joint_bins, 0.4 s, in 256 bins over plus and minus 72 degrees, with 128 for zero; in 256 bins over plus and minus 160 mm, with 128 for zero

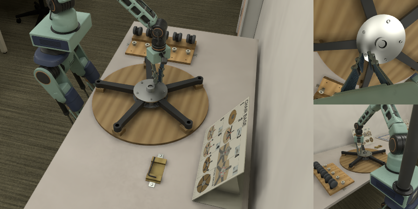R joints 31 47 25 92 -25 47 -133, 557 -131 79, 0 0 -100, -68 -74 0, 16. Torso joints 387. Base. Camera 848 -1335 1116, -17 69 -70, 97 25 1

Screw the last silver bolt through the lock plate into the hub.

128 128 128 128 128 128 127 0 128 128 128 128
